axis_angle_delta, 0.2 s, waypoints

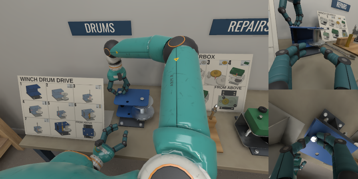R 562 -135 142, -1 0 -100, 38 -93 -1, 18, tips 0 -18 145, 12 17 146, -12 17 146. L 378 -125 74, 79 -61 0, -61 -79 0, 38, tips 0 28 145, 12 -27 147, -12 -27 146. Base. Camera -11 -182 648, 75 -4 -66, -10 -99 -6

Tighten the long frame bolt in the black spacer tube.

right position: 0.0 -0.1 0.0; rotation: 0.00 0.00 1.00 26.7; gripper: 2.3; thumb: 0.0 -0.3 0.1; index: 0.0 0.2 0.1; middle: 0.0 0.2 0.1
left position: 0.0 0.0 0.0; gripper: 3.8; thumb: 0.0 0.0 0.0; index: 0.0 0.0 0.0; middle: 0.0 0.0 0.0
base: 0.0 0.0 0.0
